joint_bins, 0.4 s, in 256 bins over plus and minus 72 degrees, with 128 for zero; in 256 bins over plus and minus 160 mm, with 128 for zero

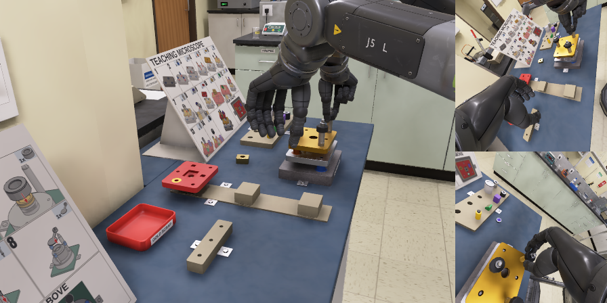R joints 125 0 -119 93 118 -100 173, 400 -46 130, 0 0 -100, -9 -100 0, 18, tips 14 29 124, 24 60 125, 6 64 125, -10 43 56, -22 42 51. L joints 138 77 -119 114 111 -63 -11, 420 299 202, 0 0 -100, -71 71 0, 36, tips 15 -21 124, 21 -72 125, 4 -72 125, -12 -73 122, -27 -75 109. Torso joints 260. Base. Camera 264 906 439, 36 -84 -40, -92 -38 -2

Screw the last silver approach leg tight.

130 129 129 133 122 130 120 54 127 118 130 129 133 129 128 134 130 128 128 128 128 128 128 128 128 128 128 128 128 128 95 128 128 128 128 128 128 128 128 128 128 128 128 128 128 128 128 128 128 128
